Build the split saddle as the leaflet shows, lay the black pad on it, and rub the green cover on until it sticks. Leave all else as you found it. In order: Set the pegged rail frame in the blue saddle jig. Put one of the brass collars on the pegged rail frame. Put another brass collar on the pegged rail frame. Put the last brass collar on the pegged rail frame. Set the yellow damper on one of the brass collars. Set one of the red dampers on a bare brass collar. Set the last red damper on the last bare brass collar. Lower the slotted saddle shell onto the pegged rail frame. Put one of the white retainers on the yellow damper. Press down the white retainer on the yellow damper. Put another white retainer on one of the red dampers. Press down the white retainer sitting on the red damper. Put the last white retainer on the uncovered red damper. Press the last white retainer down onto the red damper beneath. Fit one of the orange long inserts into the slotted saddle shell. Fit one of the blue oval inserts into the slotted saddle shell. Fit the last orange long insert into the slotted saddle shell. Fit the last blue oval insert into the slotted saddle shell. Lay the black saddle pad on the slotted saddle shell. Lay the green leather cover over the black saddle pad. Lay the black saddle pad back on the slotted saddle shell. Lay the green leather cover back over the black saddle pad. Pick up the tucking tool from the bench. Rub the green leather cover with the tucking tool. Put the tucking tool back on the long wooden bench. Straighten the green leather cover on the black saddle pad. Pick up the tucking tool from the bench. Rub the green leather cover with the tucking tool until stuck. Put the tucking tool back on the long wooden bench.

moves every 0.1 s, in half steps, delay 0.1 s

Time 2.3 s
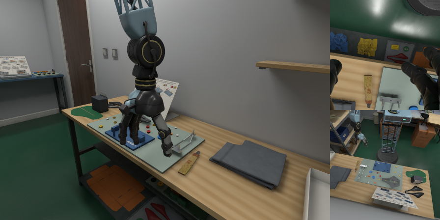C521 R488573369501600500417500556093t500417677i530567685m500533684r470567685e448397353

Rt500507501i500482501m500484496r500482501 B505500500
Rt500508500i500482500m500484495r500482500 B518500500
Rt500509500i500482500m500484494r500482500 B533500500
Rt500510500i500483499m500485494r500483499 B542500500
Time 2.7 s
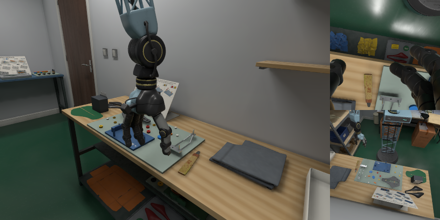C521 R490573373501600501417501556065t500425678i530545687m500513679r470545687e452397359

Rt500511499i500483498m500486493r500483498 B541500500
Rt500511499i500483497m500490494r500483497 B531500500
Rt500509499i500483496m500493495r500483496
Ri500483495m500495495r500483495
